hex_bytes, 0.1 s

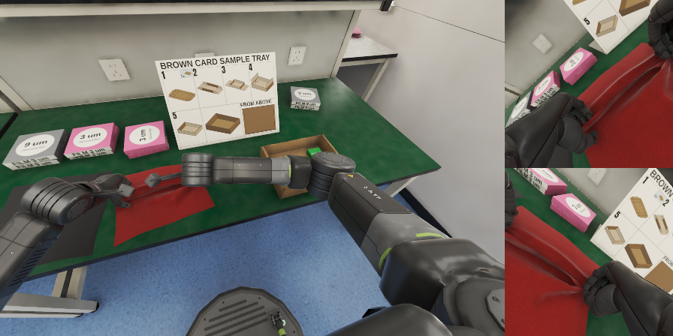R -154 523 351, -1 100 1, -32 -1 95, 0, tips 17 46 120, 21 60 124, 4 59 124, -12 56 122, -28 59 109. L -356 522 281, 0 100 2, 22 2 -98, 19, tips 15 -32 123, 21 -65 125, 4 -66 125, -13 -67 122, -28 -69 110. Base. Head -17 43. Camera 537, 4 78 62, 100 -5 0

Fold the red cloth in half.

8037FE7F9800800800FFF8008008008008008008008008008008008008008008008048017FF80E8047F4E108077A27E880082F7F28008187F5800817800800815800800800800800800
